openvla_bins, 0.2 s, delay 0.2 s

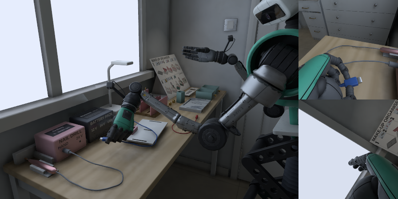R 215 -262 1111, -92 -5 -39, -36 -28 89, 96, tips 15 -12 123, 21 106 124, 4 106 125, -13 107 122, -28 104 102. L -151 152 767, -53 83 17, -15 -28 95, 5, tips 18 -32 107, 20 -59 109, 7 -45 64, -10 -42 57, -22 -41 51. Base. Camera 417, -1 -96 -29

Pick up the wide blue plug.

128 128 128 128 128 128 255 128 128 128 128 128 128 128 128 128 128 128 128 128 128 128 146 109 143 129 152 138 0 129 124 125 129 131 125 128 128 127 128 127 127 128 128 128 128 128 128
